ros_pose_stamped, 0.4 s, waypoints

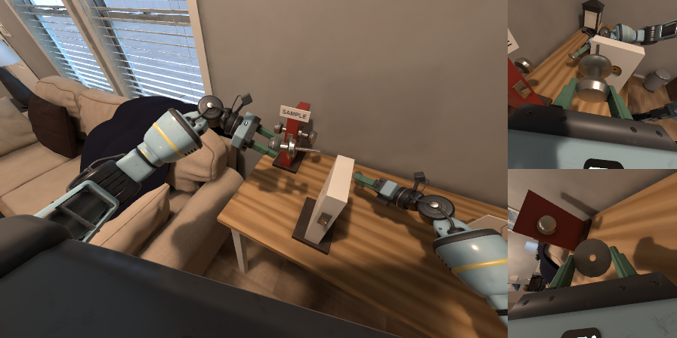R 642 -269 99, 70 62 -34, 30 -70 -65, 63. L 553 55 262, -2 -91 -41, -100 5 -8, 54. Base. Camera 146 19 576, 68 17 -71, 24 -97 0
right_pose: {position: {x: 0.6419, y: -0.2690, z: 0.0988}, orientation: {x: -0.820, y: 0.018, z: -0.419, w: 0.390}}
right_gripper: {position: 0.0629}
left_pose: {position: {x: 0.5528, y: 0.0550, z: 0.2616}, orientation: {x: 0.560, y: -0.624, z: 0.399, w: 0.370}}
left_gripper: {position: 0.0541}
base: {forward: 0.0000, left: 0.0000, turn_left: 0.000}

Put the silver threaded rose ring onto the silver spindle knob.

right_pose: {position: {x: 0.5084, y: -0.2372, z: 0.1364}, orientation: {x: -0.685, y: 0.044, z: -0.467, w: 0.558}}
right_gripper: {position: 0.0529}
left_pose: {position: {x: 0.5208, y: 0.0565, z: 0.2073}, orientation: {x: 0.552, y: -0.654, z: 0.331, w: 0.397}}
left_gripper: {position: 0.0442}
base: {forward: -0.0001, left: -0.0002, turn_left: 0.000}
